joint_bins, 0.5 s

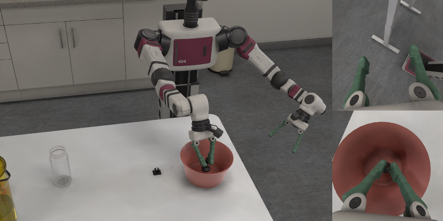R joints 82 14 22 -161 75 -5, 699 -99 1030, 45 9 -89, 21 -98 0, 9. L joints 31 44 56 -99 86 -56, 525 298 911, 27 -62 -73, -71 -64 28, 100. Torso joints 754. Camera 1697 -483 2016, -79 18 -59, 21 98 2

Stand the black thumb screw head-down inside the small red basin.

120 124 117 127 109 125 0 128 128 128 128 128 128 255 128
